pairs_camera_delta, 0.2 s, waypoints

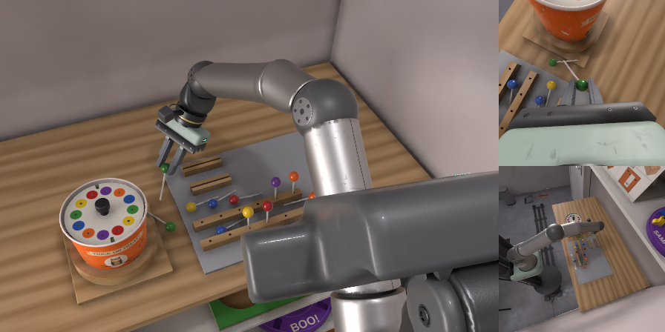R -188 -1 1128, -44 81 40, -79 -56 26, 23. Camera 944, 3 -67 -74

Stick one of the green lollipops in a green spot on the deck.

position x=-13 y=-26 z=-50 rotation rx=+10.9 ry=+1.4 rz=-0.1 grip=-23
